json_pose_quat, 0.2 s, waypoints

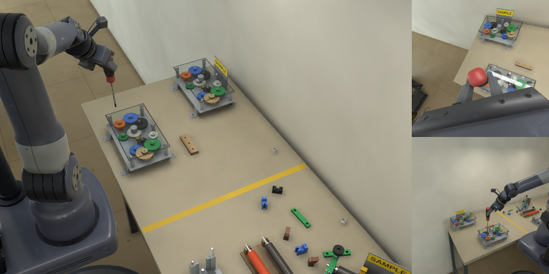R 303 346 1108, 47 37 -80, 62 -78 1, 33. Base. Camera 78 -800 1907, 31 65 -70, 90 -43 -1
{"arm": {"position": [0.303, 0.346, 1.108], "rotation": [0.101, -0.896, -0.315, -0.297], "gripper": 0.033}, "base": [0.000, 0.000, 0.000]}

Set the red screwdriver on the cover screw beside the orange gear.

{"arm": {"position": [0.284, 0.364, 1.088], "rotation": [0.120, -0.873, -0.373, -0.290], "gripper": 0.000}}
